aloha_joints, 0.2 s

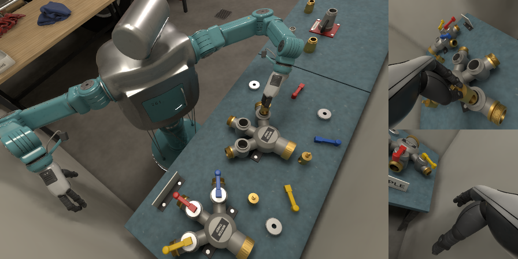R joints 111 99 -68 129 -91 83 -149, 403 -411 241, 0 0 -100, 100 0 0, 96, tips 15 -12 123, 21 106 124, 4 106 125. L joints -25 84 51 119 110 -72 -30, 409 361 163, 0 1 -100, -58 82 1, 5, tips 15 -34 124, 25 -52 126, 6 -55 126. Torso joints 210. Base. Camera 767 -75 878, -49 14 -86, 47 88 -12
[-0.433, 1.463, 0.897, 2.083, 1.926, -1.262, -0.521, 0.05, 0.015, -0.034, 0.124, 0.025, -0.052, 0.126, 0.006, -0.055, 0.126, 1.933, 1.725, -1.183, 2.247, -1.580, 1.443, -2.602, 1.00, 0.015, -0.012, 0.123, 0.021, 0.106, 0.124, 0.004, 0.106, 0.125, 0.210, 0.000, 0.000, 0.000]

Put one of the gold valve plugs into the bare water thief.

[-0.436, 1.461, 0.893, 2.092, 1.919, -1.253, -0.515, 0.00, 0.018, -0.052, 0.118, 0.022, -0.043, 0.122, 0.006, -0.047, 0.121, 1.933, 1.726, -1.184, 2.247, -1.579, 1.442, -2.603, 1.00, 0.015, -0.012, 0.123, 0.021, 0.106, 0.124, 0.004, 0.106, 0.125, 0.210, 0.000, 0.000, 0.000]
